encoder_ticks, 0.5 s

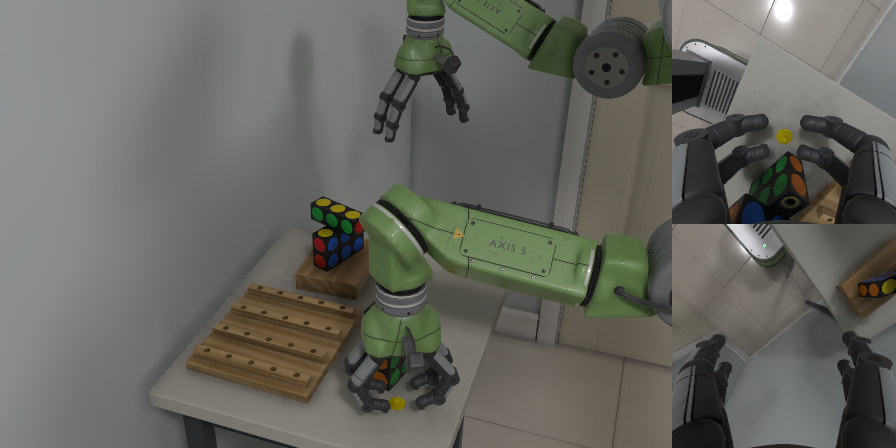R joints 9 -26 86 54 116 153 57, 460 -260 966, 0 0 -100, 65 76 0, 126, tips 18 -74 147, 18 74 147, -18 74 147, -18 -74 147. L joints 4 -41 56 83 41 -124 -115, 352 225 804, -2 3 -100, 90 44 -1, 30, tips 18 23 130, 18 -23 130, -18 -23 131, -18 23 131. Torso joints 740. Base. Camera 156 949 1518, 31 -80 -52, -94 -35 -2
2154,1755,3031,2664,3367,3786,2701,126,18,-74,147,18,74,147,-18,74,147,-18,-74,147,2096,1585,2689,2991,2519,638,737,30,18,23,130,18,-23,130,-18,-23,131,-18,23,131,740,0,0,2048

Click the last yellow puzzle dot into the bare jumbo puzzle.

2154,1755,3031,2664,3366,3786,2701,126,18,-74,147,18,74,147,-18,74,147,-18,-74,147,2094,1618,2634,2995,2491,684,560,30,18,23,130,18,-23,130,-18,-22,130,-18,23,131,740,0,0,2048
